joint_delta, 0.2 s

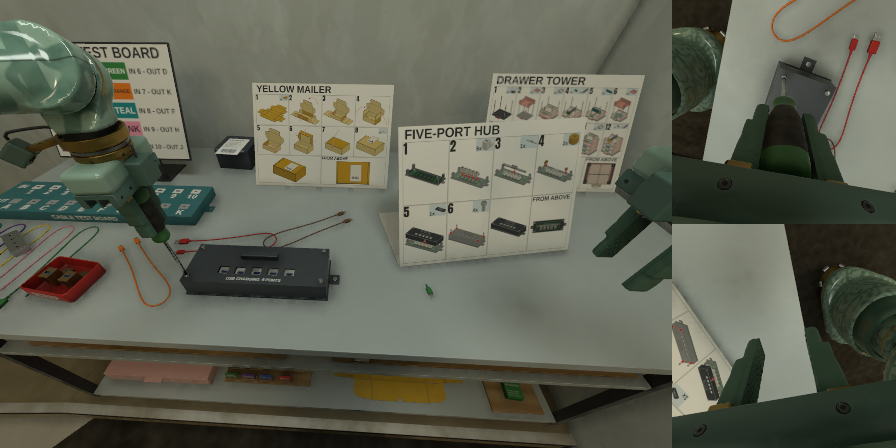R joints 114 72 -77 124 -125 140 92, 376 -322 232, 0 0 -100, -100 0 0, 38. L joints 144 57 -128 109 142 -101 170, 463 314 193, 0 1 -100, 99 11 1, 29. Torso joints 275. Base. Camera 174 3 466, 74 4 -68, 5 -100 0

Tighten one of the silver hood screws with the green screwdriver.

R501499500499500501500500 L464512541498497474330490 B500500500
